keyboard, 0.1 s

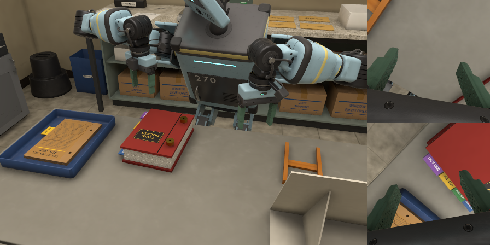R -148 463 981, 0 100 1, 73 0 -68, 80. L 208 474 752, 0 100 1, -98 0 -20, 80. Base. Camera 632, 0 53 85, 100 1 0

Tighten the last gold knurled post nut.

esc
